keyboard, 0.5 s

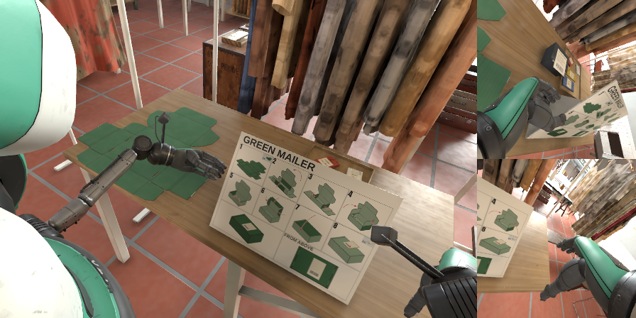R 359 449 209, 17 98 12, 78 -20 59, 96, tips 15 -12 123, 21 106 124, 4 106 125, -13 107 122, -28 104 102. L -17 565 589, 87 10 -49, -39 -49 -78, 34, tips 15 -22 124, 21 -71 126, 4 -71 125, -12 -72 122, -28 -74 109. Base. Camera 714, 5 66 75, 100 -7 0

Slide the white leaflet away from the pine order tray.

L> d16 s10 x1
